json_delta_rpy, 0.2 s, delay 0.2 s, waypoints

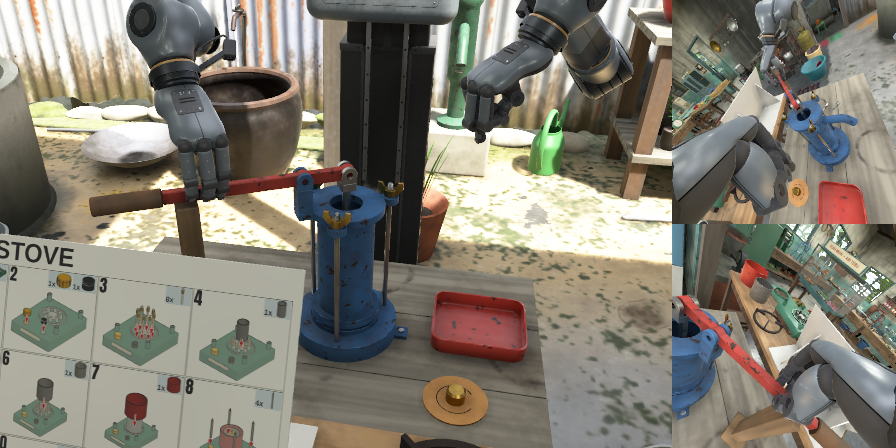R 606 -167 296, 0 1 -100, 81 58 0, 6, tips 17 34 123, 24 58 124, 6 56 124, -13 53 121. L 476 190 345, 1 1 -100, -55 84 0, 0, tips 25 -43 81, 23 -47 124, 6 -44 75, -13 -40 67. Base. Camera 1312 126 685, -85 -15 -51, -17 98 0

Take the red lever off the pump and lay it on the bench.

{"right": {"position": {"x": -2.0, "y": -0.5, "z": 40.7}, "rotation": {"roll": -0.1, "pitch": 0.4, "yaw": -0.5}, "grip": 0.00, "thumb": {"thumb_x": 4.8, "thumb_y": 33.2, "thumb_z": -16.2}, "index": {"index_x": -1.9, "index_y": -19.2, "index_z": -8.6}, "middle": {"middle_x": 0.0, "middle_y": -10.1, "middle_z": -5.4}, "ring": {"ring_x": 0.9, "ring_y": -6.2, "ring_z": -2.6}}, "left": {"position": {"x": -0.1, "y": 0.2, "z": 0.1}, "thumb": {"thumb_x": 0.5, "thumb_y": -0.3, "thumb_z": -0.4}, "index": {"index_x": 0.0, "index_y": -1.9, "index_z": 1.0}, "middle": {"middle_x": 0.0, "middle_y": -0.2, "middle_z": 0.0}, "ring": {"ring_x": 0.1, "ring_y": 0.3, "ring_z": 0.2}}, "base": {"forward": 0.3, "left": 0.0, "turn_left": 0.0}}
